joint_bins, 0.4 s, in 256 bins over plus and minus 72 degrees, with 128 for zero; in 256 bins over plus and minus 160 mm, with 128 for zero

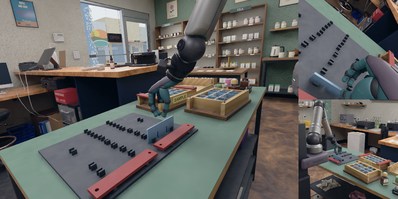R joints -40 41 -14 116 60 -13 -27, 500 184 95, 0 0 -100, 100 -6 0, 13, tips 15 33 124, 23 61 125, 7 61 125, -10 40 66, -22 39 59. Torso joints 758. Base. Camera 178 621 291, 62 -74 -26, -78 -63 -8

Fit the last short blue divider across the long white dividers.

130 129 131 128 125 126 130 35 128 128 128 128 128 128 128 128 128 128 128 128 128 128 128 128 128 128 128
